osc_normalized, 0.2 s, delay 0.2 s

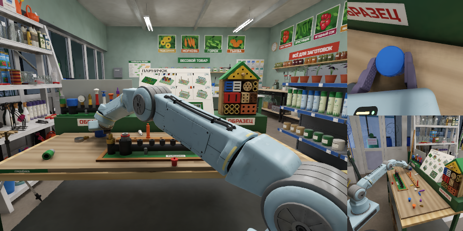R 915 -100 49, 78 -33 -53, -39 -92 0, 52. Base. Camera 42 324 288, 67 -72 -18, -73 -69 0

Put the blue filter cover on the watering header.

[-0.006, 0.005, 0.039, 0.033, 0.028, -0.056, -0.17, 0.000, 0.000, 0.000]
